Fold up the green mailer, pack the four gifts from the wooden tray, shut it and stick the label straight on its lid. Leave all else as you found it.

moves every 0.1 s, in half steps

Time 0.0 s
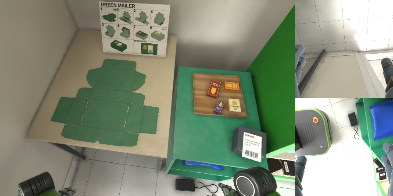C560 R560683240500600500531500595126t500425646i512574647m488574647e591606177 L413690237500600500469500405126t500575645i512426647m488426647e477610195

R502498498 L502498498
R505496503504504501500 L509496516507498503500
R510494510509510504500 L522494547518498507500
R518490521516518507500 L540488586533494512500
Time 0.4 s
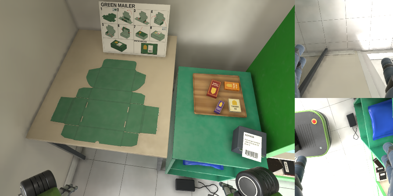C560 R560682242499600503534498594126t500425646i512574647m488574647e592606177 L414690241498600505470504405126t500575645i512426647m488426647e478610195

R526486527522526510500 L558484615546492515500
R531482533527530511500 L574478634554488514500
R533476534529532513500 L587474638557486511500
R535472534529534513500 L594466634558484505500
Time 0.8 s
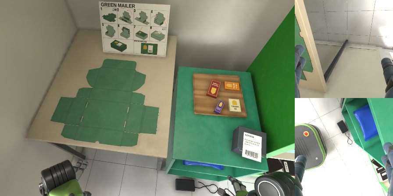C560 R565679248494598517550488586126t500425646i512574647m488574647e596609171 L426686264489594533475529408126t500575645i512426647m488426647e485612192

R537468533529534513500 L603460626559482500500
R539464531529534513500 L611452618560480494500
R543462530529534513500 L618444609559480490500
R544460526529534513500 L626436597558480482500
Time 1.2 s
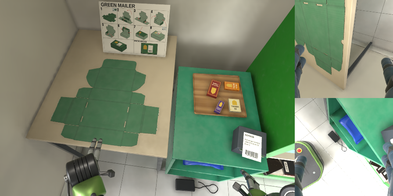C560 R571673254493594534567479572126t500425646i512574647m488574647e600612163 L444678284485579560486558420126t500575645i512426647m488426647e491613188

R546456525529534513500 L629430586555480479500
R547452523529534513500 L635424573551478471500
R549450519529534513500 L639420562551478467500
R550448516529536513500 L644416549547478460500
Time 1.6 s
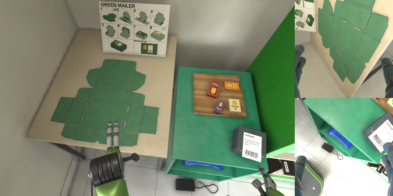C560 R578666258494587548579475556126t500425646i512574647m488574647e602613154 L463667296486563577503577437126t500575645i512426647m488426647e496614182

R551446512529536513500 L646416536544480454500
R553442510527534513500 L647412523539480449500
R555440507527534513500 L649412511534482446500
R556436503527534513500 L648412497529482443500
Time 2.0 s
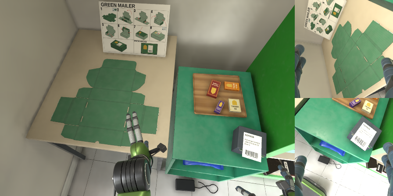C560 R588656261500577563591474532126t500425646i512574647m488574647e603614146 L491651302491545589535585460126t500575645i512426647m488426647e498615175

R557434501529534513500 L646412485524484438500
R558432496529534515500 L642414474520486435500
R558430493529534515500 L638416464513490434500
R558426486529534515500 L632420455507492433500
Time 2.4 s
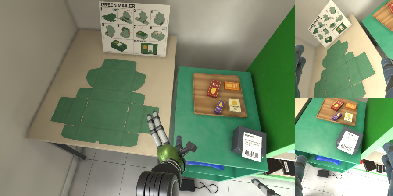C560 R598644261507566574597479509126t500425646i512574647m488574647e603615137 L514637298498538592566570473126t500575645i512426647m488426647e498614167

R558418482529534515500 L628422446503494432500
R557412480529532513500 L624424436497496433500
R558408476529532515500 L620424429493498432500
R558406472529532515500 L613426422489502433500
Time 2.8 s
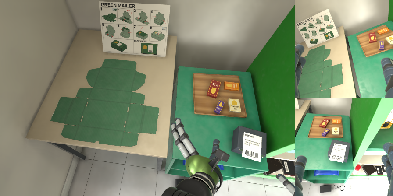C560 R608630258517555582599488488126t500425646i512574647m488574647e602614128 L535625288509539592588540475126t500575645i512426647m488426647e496614160

R557404468529532515500 L608428417485504434500
R551410467527530513500 L596434420482506440500
R543422471522524510500 L581444427482506449500
R528446478516518507500 L556460446487506464500
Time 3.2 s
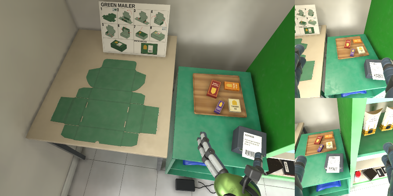C560 R616616254526545586596497473126t500425646i512574647m488574647e599612120 L550615277523542588595509471126t500575645i512426647m488426647e492612155

R516470487 L531478469
R505488495504504501500
hold
hold
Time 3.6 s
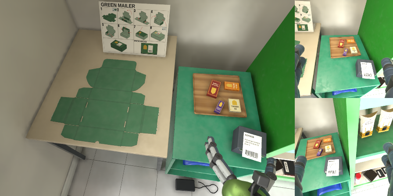C560 R618613252528542586595500469126t500425646i512574647m488574647e598612118 L554613273528542586595500469126t500575645i512426647m488426647e490612153

hold
hold
hold
R499498496 L499498496
hold
R499498496
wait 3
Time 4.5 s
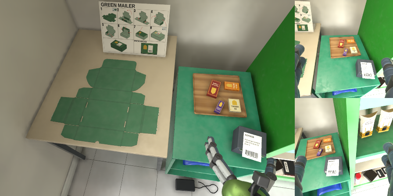C560 R618613252528542586595500469126t500425646i512574647m488574647e598612118 L554613273528542586595500469126t500575645i512426647m488426647e490612153

B500502500
B500508502
L498498498 B499516504
B499525506
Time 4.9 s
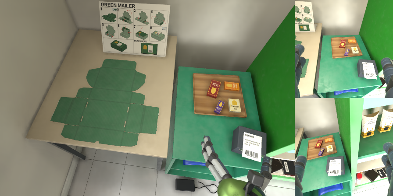C560 R614613253528542586595500469126t500425646i512574647m488574647e595612119 L550612274527542586595501470126t500575645i512426647m488426647e487612154

B499533507
B499540509
B498547510
B498553512
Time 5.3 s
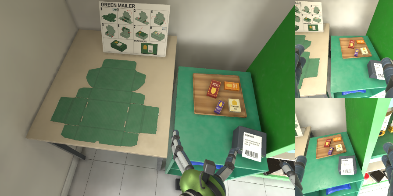C560 R594613260525542587596500472126t500425646i512574647m488574647e581612124 L529612279525542587596500472126t500575645i512426647m488426647e472612157

B498559513
B498563515
B497567515
B497569516
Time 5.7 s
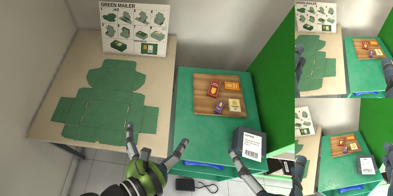C560 R564613269522542588597500476126t500425646i512574647m488574647e557612133 L498612285522542588597500476126t500575645i512426647m488426647e447612160

B497571516
B497571516
B497571516
B497570516
